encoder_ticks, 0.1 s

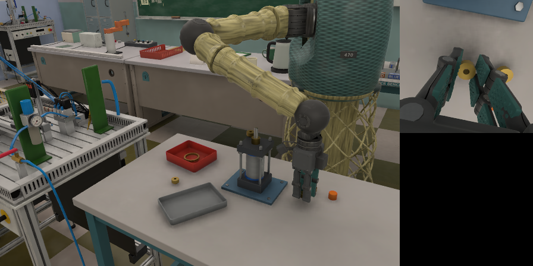R joints 93 41 69 97 -90 -71 -5, 771 -182 38, -1 0 -100, -87 49 1, 22. Torso joints 667. Base. Camera 1600 -281 607, -88 -21 -43, -21 98 -5
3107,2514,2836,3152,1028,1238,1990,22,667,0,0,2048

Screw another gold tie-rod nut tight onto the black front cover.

3127,2527,2854,3166,1043,1207,1815,10,671,0,0,2048
